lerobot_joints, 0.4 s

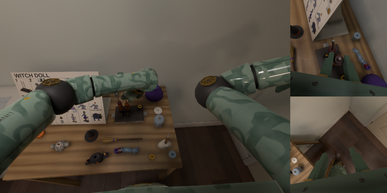R joints 69 -12 59 128 10 -162 -173, 354 -476 374, 28 -18 -94, -51 -86 1, 52. L joints 74 1 -96 66 88 -124 -7, 530 73 173, 29 51 -81, 87 -49 0, 24. Torso joints 390. Base. Head -3 52. Camera 123 -4 680, 61 -4 -79, -6 -100 0
{"right_j1.pos": 69.0, "right_j2.pos": -11.9, "right_j3.pos": 58.9, "right_j4.pos": 127.9, "right_j5.pos": 10.3, "right_j6.pos": -161.8, "right_j7.pos": -173.2, "right_grip.pos": 47, "left_j1.pos": 73.9, "left_j2.pos": 0.5, "left_j3.pos": -95.8, "left_j4.pos": 65.9, "left_j5.pos": 88.3, "left_j6.pos": -124.0, "left_j7.pos": -6.9, "left_grip.pos": 22, "t1.pos": 390.2, "forward.pos": 0.0, "left.pos": 0.0, "turn_left.pos": 0.0, "pan.pos": -3.3, "tilt.pos": 52.0}

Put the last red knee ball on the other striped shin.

{"right_j1.pos": 69.0, "right_j2.pos": -11.8, "right_j3.pos": 58.9, "right_j4.pos": 127.7, "right_j5.pos": 10.3, "right_j6.pos": -161.7, "right_j7.pos": -173.1, "right_grip.pos": 47, "left_j1.pos": 68.5, "left_j2.pos": -2.9, "left_j3.pos": -97.6, "left_j4.pos": 56.2, "left_j5.pos": 78.6, "left_j6.pos": -113.3, "left_j7.pos": -13.9, "left_grip.pos": 0, "t1.pos": 390.2, "forward.pos": 0.0, "left.pos": 0.0, "turn_left.pos": 0.0, "pan.pos": -3.3, "tilt.pos": 52.0}
